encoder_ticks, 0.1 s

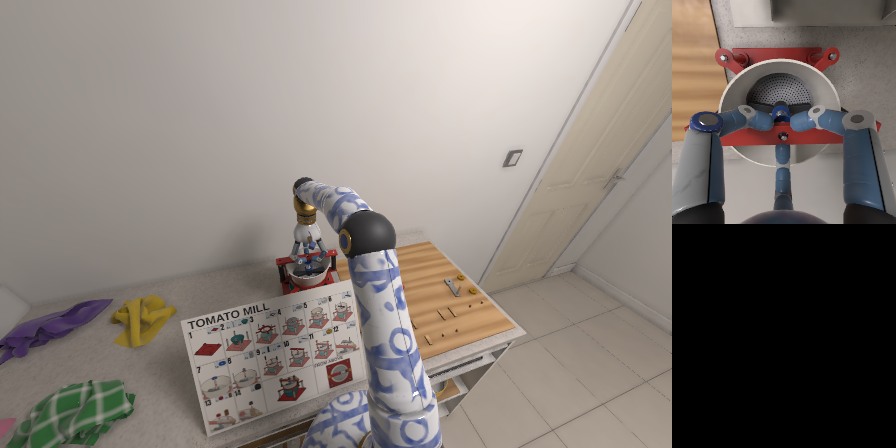R joints 6 39 17 68 -6 80 -50, 590 52 1081, -10 7 -99, 52 86 1, 28, tips 0 -21 131, 17 7 129, -24 12 132. Torso joints 579. Base. Camera 24 125 1621, 78 -24 -57, -30 -96 0
2121,2489,2246,2821,1978,2957,1481,28,0,-21,131,17,7,129,-24,12,132,579,0,0,2048

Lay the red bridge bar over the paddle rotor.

2121,2489,2246,2822,1978,2956,1481,13,0,-18,129,11,9,127,-13,5,127,579,0,0,2048
